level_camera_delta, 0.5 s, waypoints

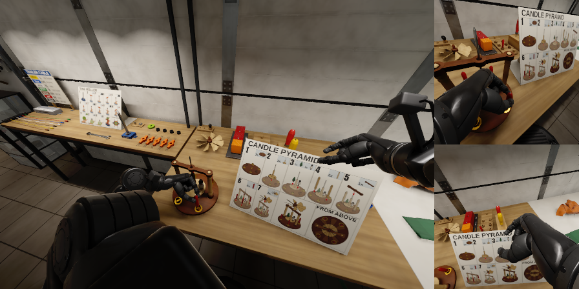R 290 270 281, -46 77 45, 70 0 71, 21, tips 15 21 124, 15 72 126, 6 44 75, -10 40 66, -21 39 59. L -85 499 296, 59 73 -35, -51 0 -86, 3, tips 15 -33 124, 16 -56 126, 7 -45 63, -10 -43 56, -22 -42 51. Base. Head 44 39. Camera 604, 0 64 77, 100 1 0

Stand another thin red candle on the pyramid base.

R500500500500500500501t500500500i500500500m500500500r500500500l500500500 L501504502500499500497t502482494i503519492m500500500r500500500l500500500 B500500500
